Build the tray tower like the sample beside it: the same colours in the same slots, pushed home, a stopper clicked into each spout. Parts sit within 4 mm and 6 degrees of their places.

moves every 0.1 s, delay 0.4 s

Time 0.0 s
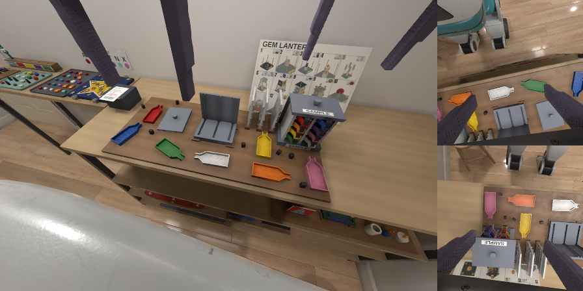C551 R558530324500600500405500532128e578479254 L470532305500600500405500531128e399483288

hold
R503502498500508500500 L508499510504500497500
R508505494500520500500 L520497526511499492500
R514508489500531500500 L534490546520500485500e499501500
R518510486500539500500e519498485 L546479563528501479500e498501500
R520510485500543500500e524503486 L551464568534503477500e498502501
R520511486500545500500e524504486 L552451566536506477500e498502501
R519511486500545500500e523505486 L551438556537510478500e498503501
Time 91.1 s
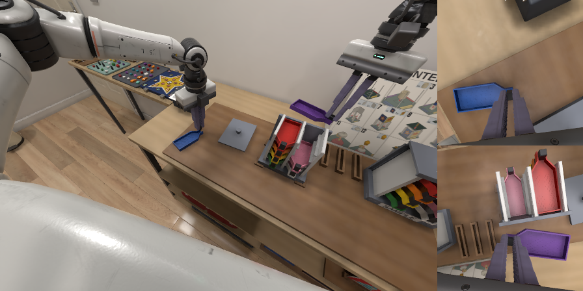C551 R580568330492600494439500579011e602515263 L479604357496600505576500565011e419516318

R471501449499520501500
R471501448499520502500
R470501449499519502500e509492478
R469504451499520501500e505490482
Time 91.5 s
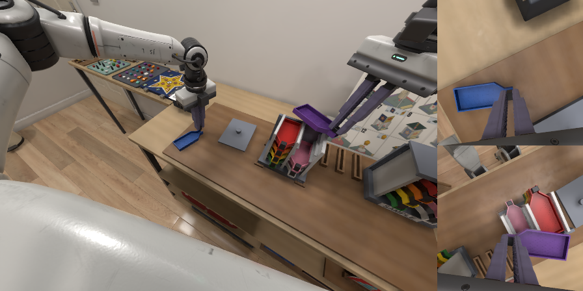C551 R569564310492600497463499593011e612510250 L479603357495600505576500565011e419516318

R468512455499523501500e502492489
R469524465499526501500e498494499
R471535480499528501500e493497511
R478537495499525501500e491501517
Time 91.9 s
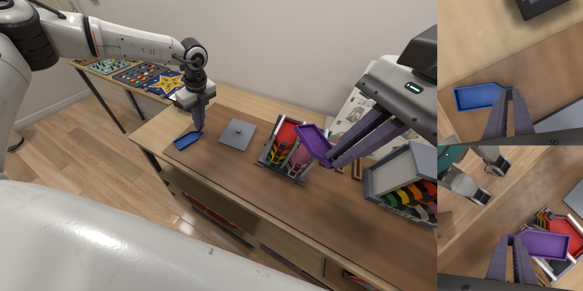C551 R556564288490600501492499600011e618508239 L479604357495600505576500565011e419516318

R490528508499517501500e495504514
R499516511500509501500
R502506507
R501502502501501500500
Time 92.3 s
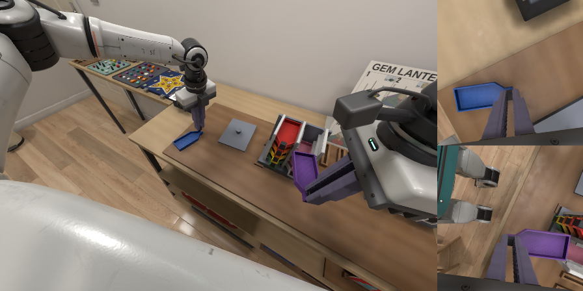C551 R543576275491600503531499595011e617505238 L479604357495600505576500565011e419516318

hold
hold
hold
R502499502
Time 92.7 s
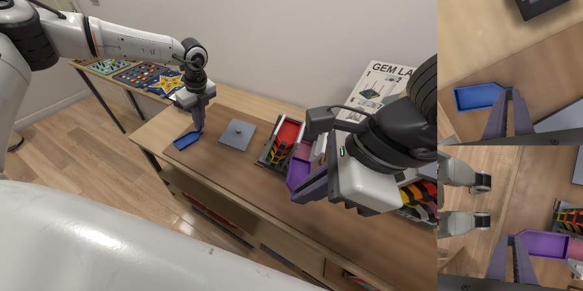C551 R542582279491599504542500591011e615507243 L479604357495600505576500565011e419516318

R504499504500500499500
R506500506
R507500507
R505500509500503500500
R502500512500505500500
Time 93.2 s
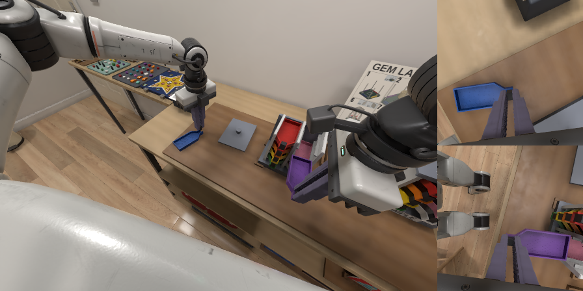C551 R543582279491599505543499590011e615507242 L479604357495600505576500565011e419516318

R502500519500508500500
R505501527501509500500
R514501535
R521501538500502499500e498503506
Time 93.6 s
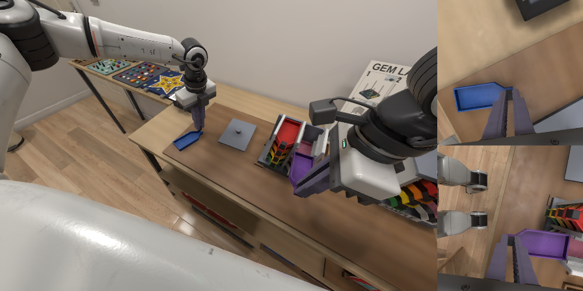C551 R545582283492600505545500589011e616507242 L479604357495600505576500565011e419516318

R518502530
R511502519
R505501508
R502500502501500500500
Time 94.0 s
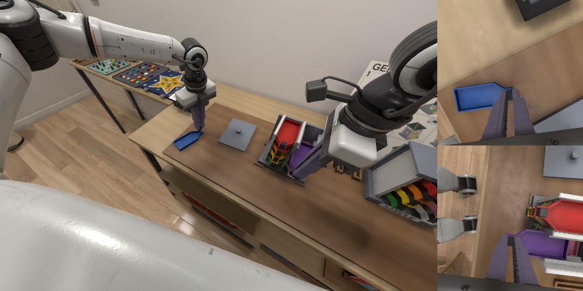C551 R550582296492600506553500585011e614509246 L479604357495600505576500565011e419516318

hold
hold
R500500500500500500519 L500502499
L500503498
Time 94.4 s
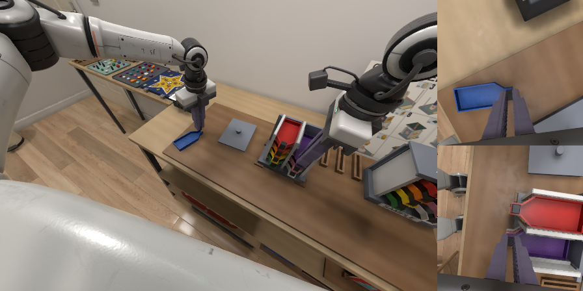C551 R554583303493600506554499584011e613510248 L479604357495600505576500565011e419516318

L500504498
L500503500
L500504500
R500498499 L500507500
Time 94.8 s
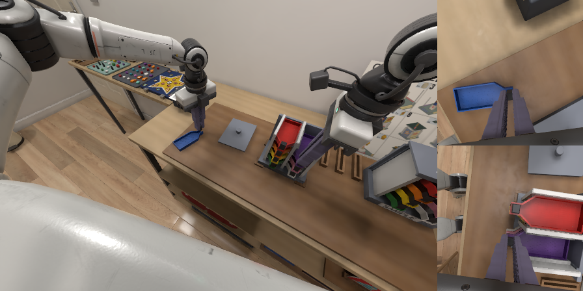C551 R554583303492600506554499584011e614510247 L479604357495600505576500565011e419516318

R497488495 L500515500
R495480487500501500500 L500521501
R502490473499509499500 L500515500
R515507465498517498500 L500510500
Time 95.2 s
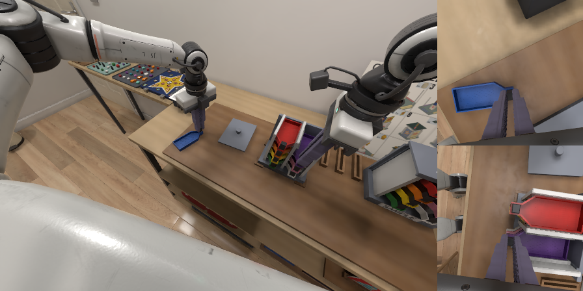C551 R554583303493600506554499584011e614510247 L479606357495600505576500565011e419517318

R534517483498522498500 L501493498499502500500
R549517507497523499500e514511479 L505473493499507500500
R555515521497524499500e508509488 L515464482500521499500
R554513526497523498500e504508497 L523471469500535500500
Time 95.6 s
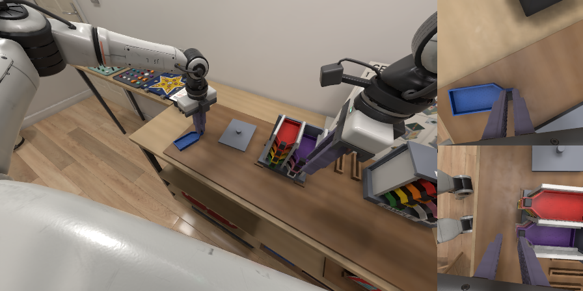C551 R554578294494600506561499579030e615507244 L479609358495600506576500565011e420519319

R553513528497523498500e502508503 L528477462500542500500
R550513528498522499500e500507506 L531477459500545500500
R541511522499517499500 L531476458499546500500
R529508516499512498500 L531476458499546501500
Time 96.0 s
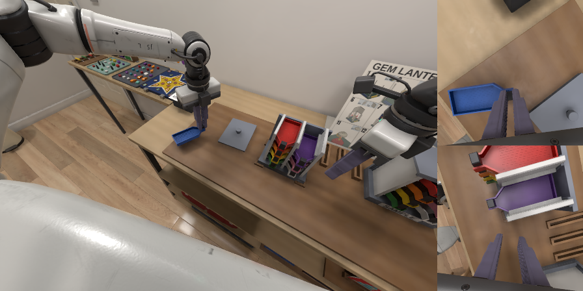C551 R575585296498600504585500553030e621511234 L483598351497600507588499547011e418514317

R515504509499507498500 L531477458500546500500e518488499
R505501503500502499500 L532477457500546500500
L532477457499546500500
L531477457499546500500
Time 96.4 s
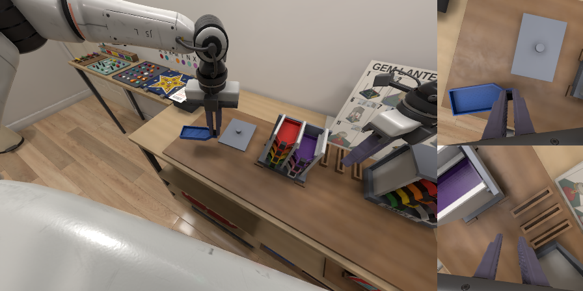C551 R593590306499600501596501528030e622515236 L495589335501600507599500489011e421509316

L531477458499546500500
L531477458500546500500
L531478458500546500500e533493496
L530478457499546500500
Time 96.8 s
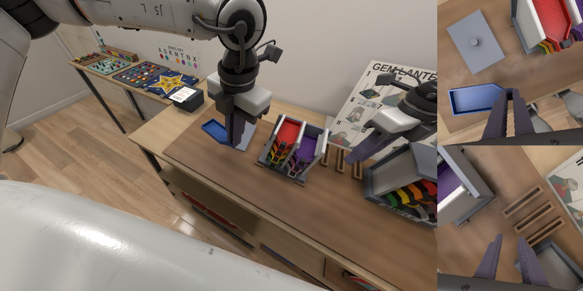C551 R597591308500600500597500523030e621515237 L510578314505600505562500421011e430504316

L530479457499546500500
L529485460500544499500
L523505469500534499500
L515526481500522500500
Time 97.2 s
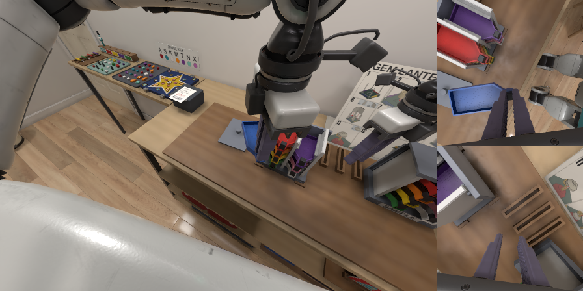C551 R597591308500600500597500523030e621515237 L523567295507600500496501400011e444502315

L511531497499511500500
L510525510
L506514510500500499500
hold
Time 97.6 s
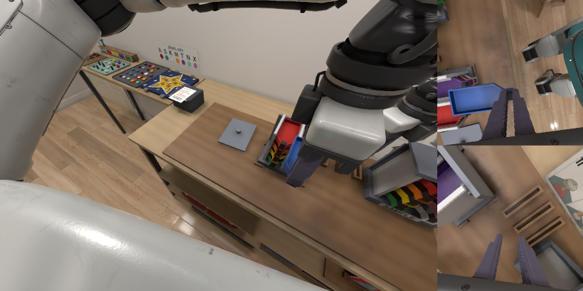C551 R597591308500600500597500523030e621515237 L534566280506600496442500419011e460502312

R500500500
hold
hold
L501501503
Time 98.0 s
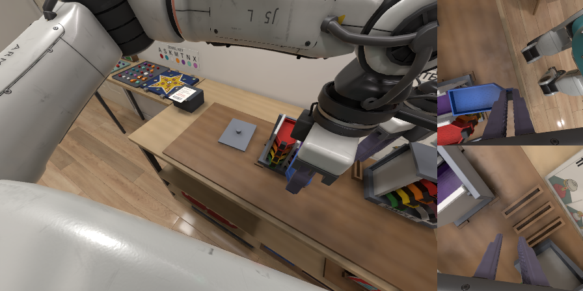C551 R597591308500600500597500523030e621515237 L537575282505600495437500422011e464509313

L503501505
L503501508499499500500
L503501509
L505500509500497500500
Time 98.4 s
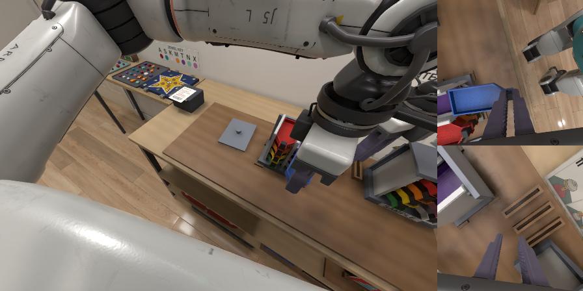C551 R597591308500600500597500523030e621515237 L537575282506600496437500422011e464509313

L510500507501495500500
L516501511501492500500
L521501517500491500500
L524501528
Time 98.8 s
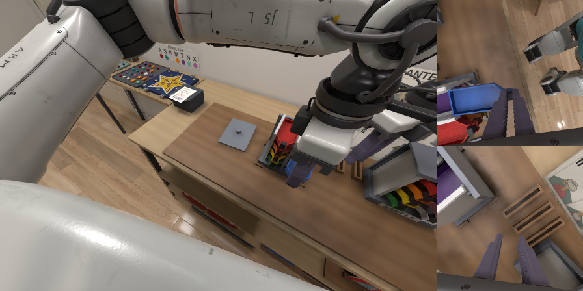C551 R597591308500600500597500523030e621515237 L539575285506600495438499421011e464510313

L525501536
L519501530
L511501519
L505501509
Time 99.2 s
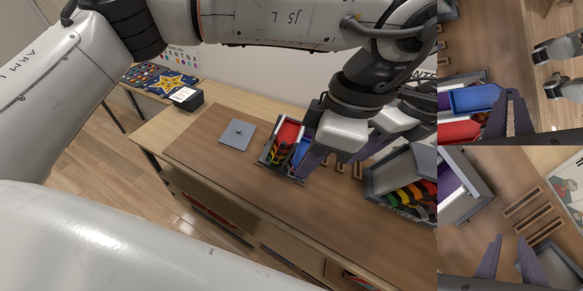C551 R597591308500600500597500523030e621515237 L547575291506600495447499415011e469510312

hold
hold
L501500500500499500519
hold
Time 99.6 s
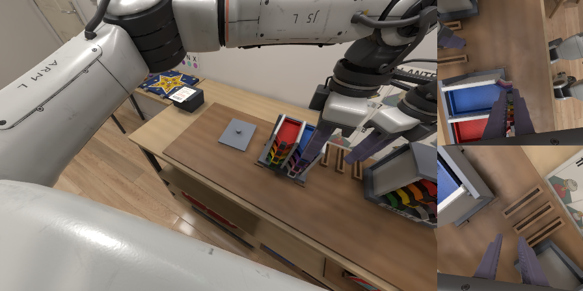C551 R597591308500600500597500523030e621515237 L554576303506600495447499415011e475513310

hold
L500500501
hold
hold
L500498499
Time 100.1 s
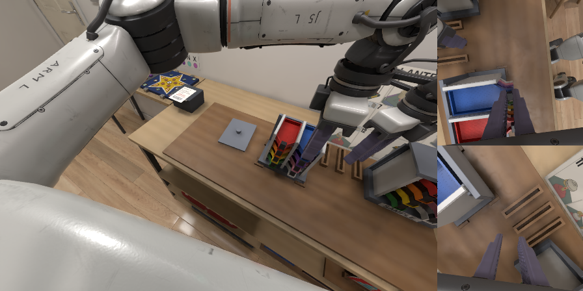C551 R597591308500600500597500523030e621515237 L554576303506600495448499415011e475513309

L497488495
L493478492500499500500
L483475501501490501500
L474477515501480502500e478482504
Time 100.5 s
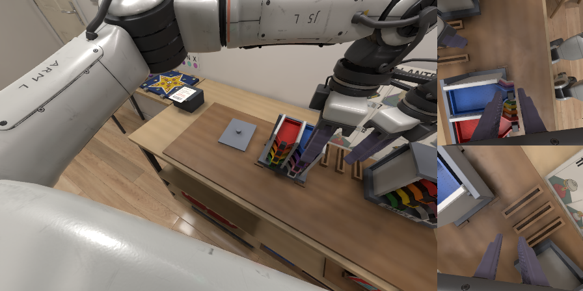C551 R597591308500600500597500523030e621515237 L554576303506600496448499415030e475513310

L471482532501473503500e476484504
L471488545500470503500
L472494552500470503500
L472498553500471504500
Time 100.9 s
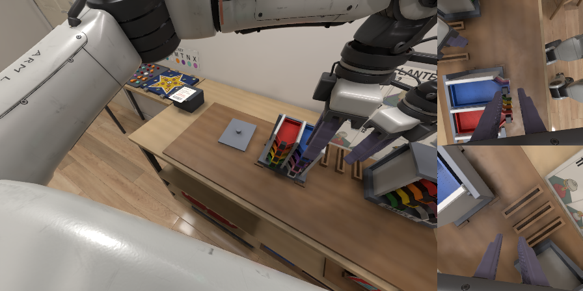C551 R597591308500600500597500523030e621515237 L550568302506600497453500412030e472509310

L472502552500470504500
L472507551500468504500
L475520546500467504500
L478534538499466504500
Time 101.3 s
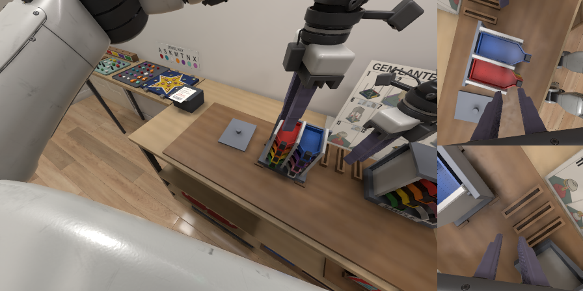C551 R597591308500600500597500523030e621515237 L538562320503600499495499400030e462504312

L484547528498467503500
L489553521499469503500
L491553517499471503500
L492549515499474502500
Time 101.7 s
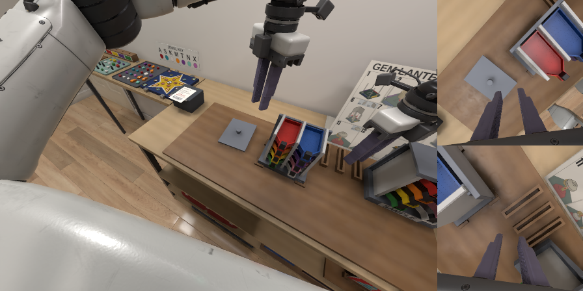C551 R597591308500600500597500523030e621515237 L526566342497600498542499409030e459508314

L495541510499482500500
L498530505500491500500
L499516502500497500500
hold
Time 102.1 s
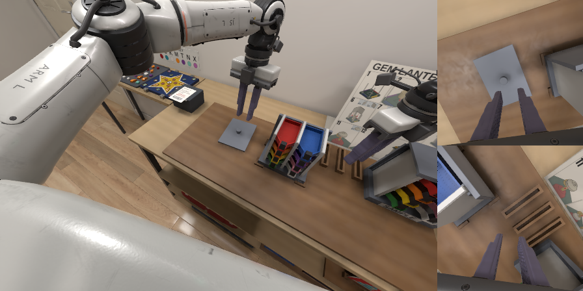C551 R597591308500600500597500523030e621515237 L520588352494600493580500439030e460519318

hold
hold
hold
L499513500500500500512
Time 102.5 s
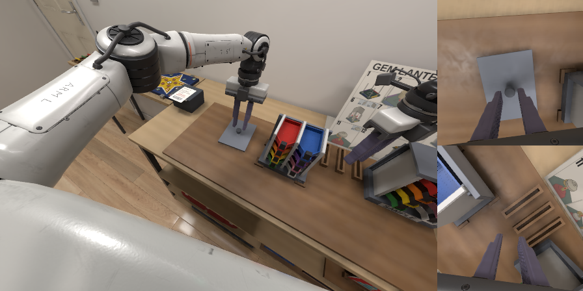C551 R597591308500600500597500523030e621515237 L519602355495599490589500455030e460527319

L499524499
L499519499
L500506499
hold
hold
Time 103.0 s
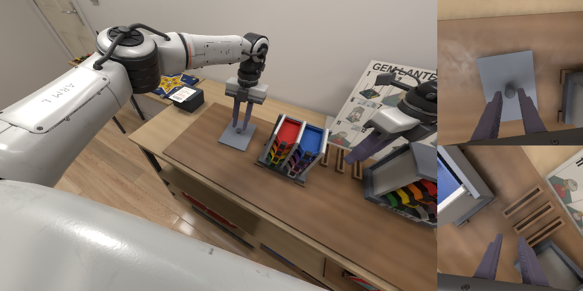C551 R597591308500600500597500523030e621515237 L518604355496599491589500455030e460528319

hold
hold
L500500500500500500460
L500500500500500500460
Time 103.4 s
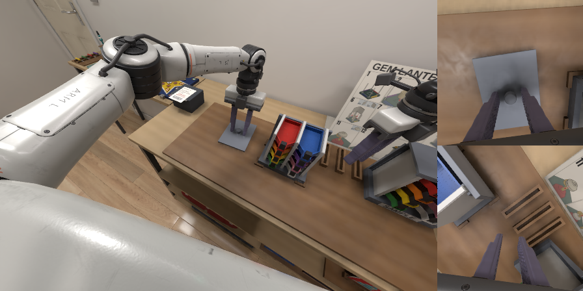C551 R597591308500600500597500523030e621515237 L518609354496599490589500455042e460530319

L500500500500500500460
hold
L500500500500500500475
hold
L500493500
L500480500500499500500
L500467500500494500500
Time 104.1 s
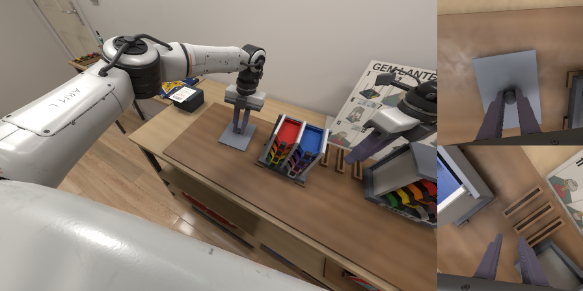C551 R597591308500600500597500523030e621515237 L518609354496599490589500455021e460530319

L500458500500487500500
L500452500500480500500
L501446499500475500500e499471495
L501443499500474501500e503470492
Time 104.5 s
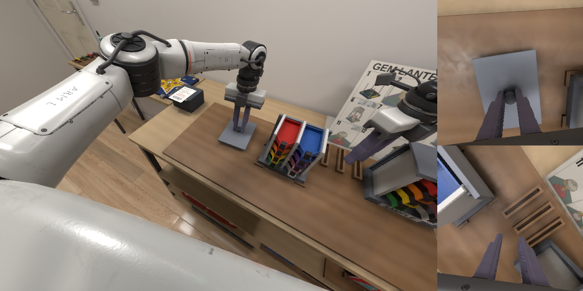C551 R597591308500600500597500523030e621515237 L518605354496599491589500455020e459528319

L502442499500473501500e507472490
L510450492499471500500
L524462480499467500500
L535478471500467500500
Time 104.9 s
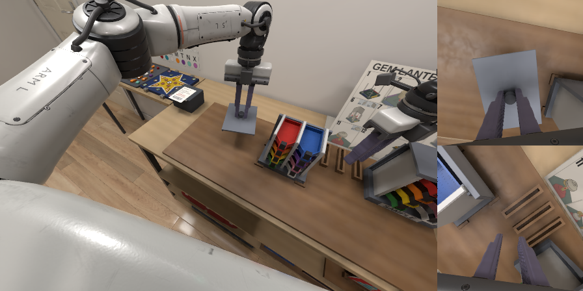C551 R597591308500600500597500523030e621515237 L518584354499599490598499482020e458518318

L541495466500470500500
L543505463500473500500
L544507463500474500500
L543507464500474500500
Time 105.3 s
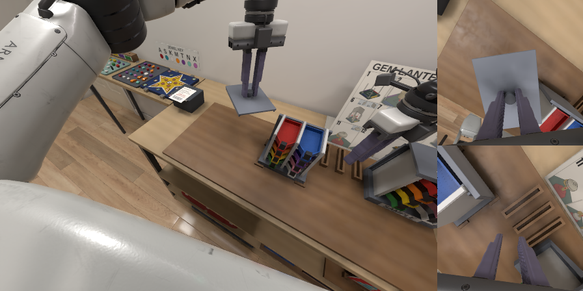C551 R597591308500600500597500523030e621515237 L524563350503599490596500527020e462507313

L540507466499475499500
L532509472499480499500
L521514482500487500500
L510513492500493500500
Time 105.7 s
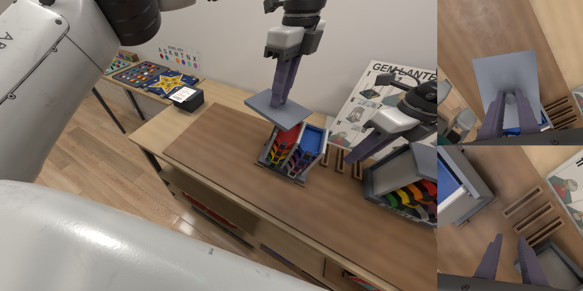C551 R597591308500600500597500523030e621515237 L542563334506600493577500564020e470504309

L503507498
hold
hold
L500499500
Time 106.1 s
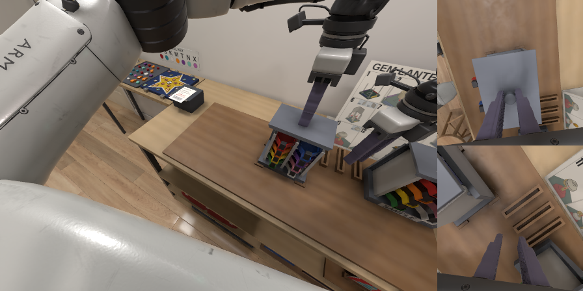C551 R597591308500600500597500523030e621515237 L556567322508600495554500584020e479505304

L500500500
L500502500
L500506500500501500500
L500508500
L500507500
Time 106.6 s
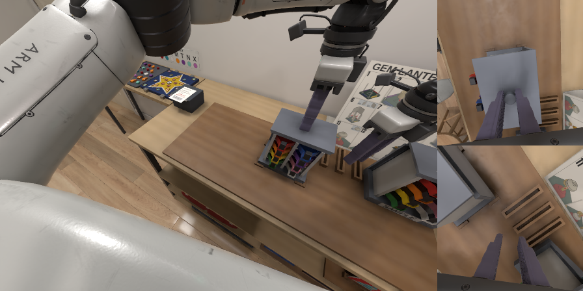C551 R597591308500600500597500523030e621515237 L557569322509599495552500585020e479505304

hold
hold
hold
L500502500500500500522
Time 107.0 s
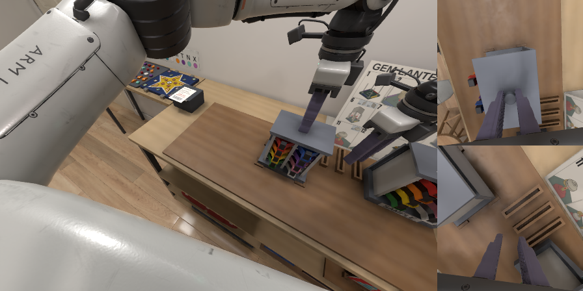C551 R597591308500600500597500523030e621515237 L557571322509599494553500585020e479506304

hold
hold
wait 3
L499492501
L498478502
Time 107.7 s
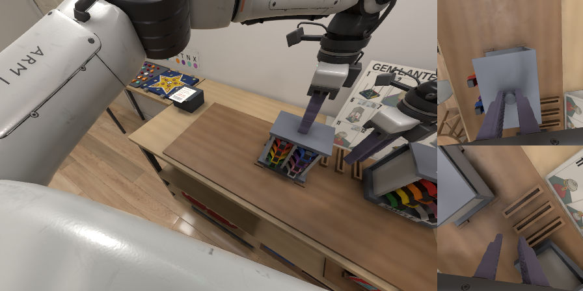C551 R597591308500600500597500523030e621515237 L557572322509599495553500585026e479506305

L489474512
L474484528
L464493541
L461496544
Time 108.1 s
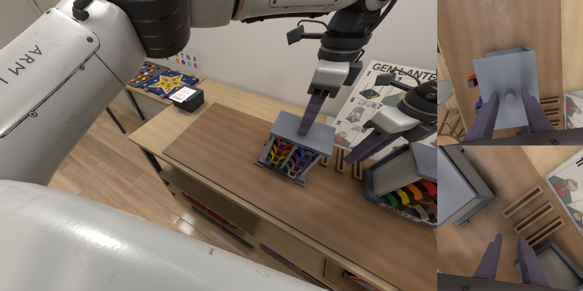C551 R597591308500600500597500523030e621515237 L556570322509599495553500585042e478506304

L466497538
L474498529
L483499519
hold
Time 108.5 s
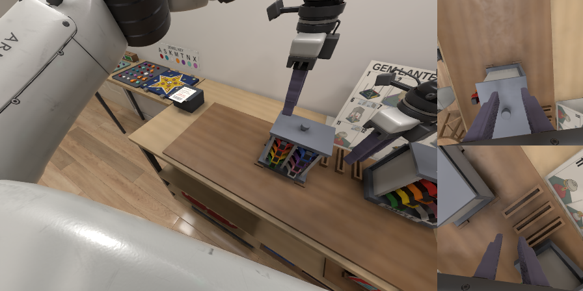C551 R597591308500600500597500523030e621515237 L545563335509599494553500585042e472504307

L498500502
L500500500
hold
hold
